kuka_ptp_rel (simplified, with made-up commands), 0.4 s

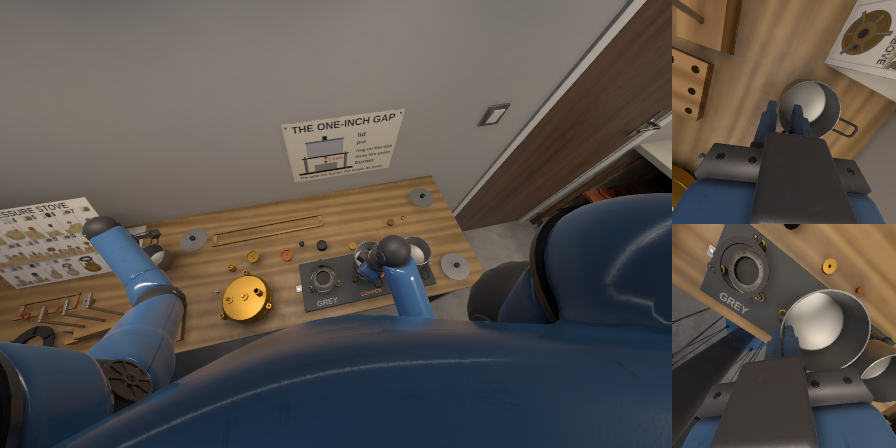R joints -10 -25 142 8 -106 -32, 296 -147 168, 17 17 -97, 70 -71 0, 5. L joints 37 33 62 -13 -89 66, 502 597 101, -6 23 -97, 97 24 0, 23. Torso joints 830. Base. Camera 95 -15 859, 48 -11 -87, -22 -98 0

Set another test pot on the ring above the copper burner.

R: PTP_REL {A1 0.82, A2 -1.12, A3 -1.25, A4 0.11, A5 2.57, A6 -1.67}
R: GRIP(0.4)
L: PTP_REL {A1 -0.24, A2 -0.75, A3 -1.82, A4 -0.06, A5 2.48, A6 0.80}
